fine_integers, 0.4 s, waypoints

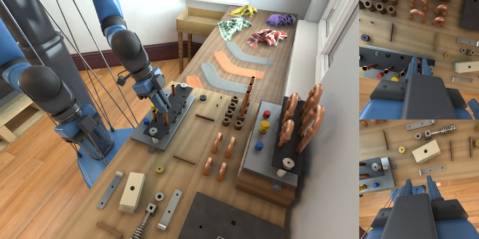R 387 -281 148, 38 0 -93, 0 -100 0, 40. L 481 -74 152, 43 0 -90, 1 -100 0, 14. Base. Camera 736 -473 628, -30 59 -75, 91 42 -3
38712,-28073,14809,-30823,-27,-6055,4001,48068,-7390,15162,30616,129,6902,1376,0,0,0

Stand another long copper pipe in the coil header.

38735,-28092,14806,-30823,-27,-6049,4001,48037,-7409,14990,30603,133,6837,2476,1,-19,-4
